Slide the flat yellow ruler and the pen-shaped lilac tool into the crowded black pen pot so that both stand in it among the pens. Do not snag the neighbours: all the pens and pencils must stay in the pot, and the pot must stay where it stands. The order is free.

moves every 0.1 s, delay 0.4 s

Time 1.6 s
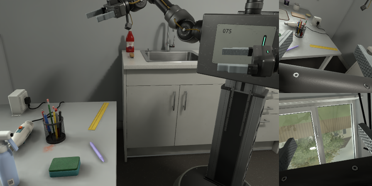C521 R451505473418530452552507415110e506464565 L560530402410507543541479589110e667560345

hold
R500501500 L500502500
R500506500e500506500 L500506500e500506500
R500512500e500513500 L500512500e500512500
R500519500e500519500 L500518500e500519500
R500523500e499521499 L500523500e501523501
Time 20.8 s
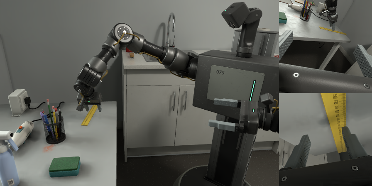C521 R440621496504586552400501507057e478526493 L560574402410507543541479589110e667603345

hold
hold
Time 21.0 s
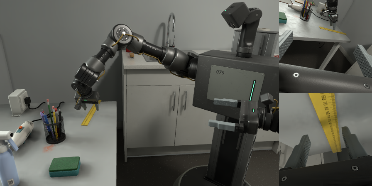C521 R437622499504586552400501506057e477527494 L560574402410507543541479589110e667603345

hold
R500507501
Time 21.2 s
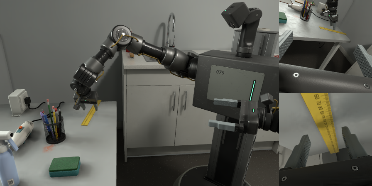C521 R436622501503586552400500506057e477528494 L560574402410507543541479589110e667603345

R500515502
R500517503
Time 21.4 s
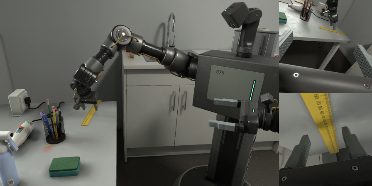C521 R435622501503586552400500506057e477528494 L560574402410507543541479589110e667603345

R499514502
R500507501
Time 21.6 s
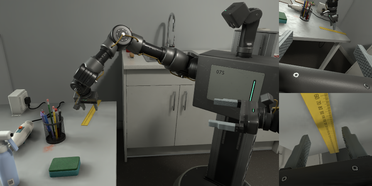C521 R435622501503586552400500506057e477528494 L560574402410507543541479589110e667603345

hold
hold
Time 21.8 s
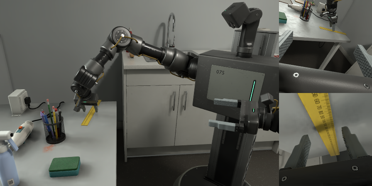C521 R436625501503586552400500506057e476530494 L560574402410507543541479589110e667603345

R500500500500500500460
R500500500500500500460
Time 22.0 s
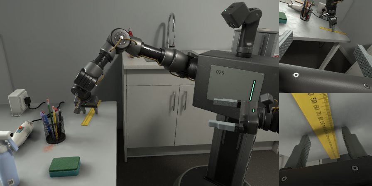C521 R435629501503586552400500506057e475532494 L560574402410507543541479589110e667603345

R500500500500500500460
R500499500500500500460
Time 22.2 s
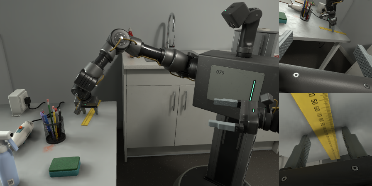C521 R435629502503586552400500506057e475532494 L560574402410507543541479589110e667603345

R500500501500500500466
hold
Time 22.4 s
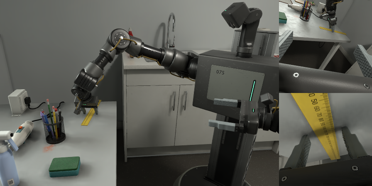C521 R435629502503586552400500506055e475532494 L560574402410507543541479589110e667603345

R500500500
hold
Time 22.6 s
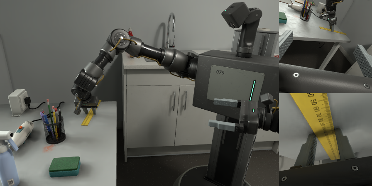C521 R435629501503586552400500506033e475532494 L560574402410507543541479589110e667603345

hold
hold
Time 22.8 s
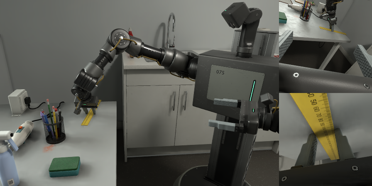C521 R435629502503586552400500506032e475532494 L560574402410507543541479589110e667603345

R500486499496500502500
R499472496492501504500
